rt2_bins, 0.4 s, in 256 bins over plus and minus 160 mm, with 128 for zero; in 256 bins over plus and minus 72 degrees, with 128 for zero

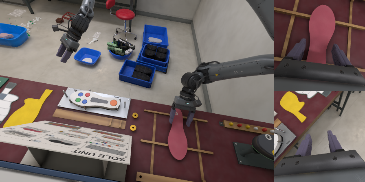R 483 -220 112, 70 0 -72, 0 -100 0, 47. L 202 436 47, 48 42 -77, 67 -74 0, 76. Base. Camera 580 458 646, -44 -39 -81, -76 64 10

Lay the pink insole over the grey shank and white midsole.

0 128 128 128 128 128 128 129 129 128 116 128 128 128 50 128 128 128
